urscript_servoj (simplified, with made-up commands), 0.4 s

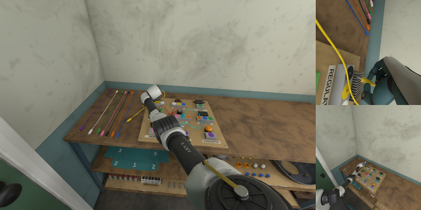R joints 63 22 27 -19 -34 -25, 693 -594 54, 9 -74 -67, 100 9 4, 2, tips 19 34 106, 19 56 108, 6 45 62, -10 43 56, -22 42 51. Torso joints 309. Base. Head -41 34. Camera 92 -63 561, 59 -54 -60, -65 -76 4
servoj([1.0923, 0.3920, 0.4763, -0.3230, -0.5890, -0.4291])
rq_move(250)
set_thumb([0.019, 0.034, 0.106])
set_index([0.019, 0.056, 0.108])
set_middle([0.006, 0.045, 0.062])
set_ring([-0.010, 0.043, 0.056])
set_little([-0.022, 0.042, 0.051])
set_torso([0.309])
set_base([0.000, 0.000, 0.0000])
set_head([-0.7124, 0.5881])

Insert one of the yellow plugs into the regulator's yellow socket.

servoj([0.9143, 0.4350, 0.8234, -0.1937, -0.7683, -0.4889])
rq_move(255)
set_thumb([0.019, 0.040, 0.104])
set_index([0.020, 0.050, 0.104])
set_middle([0.007, 0.044, 0.063])
set_little([-0.021, 0.042, 0.051])
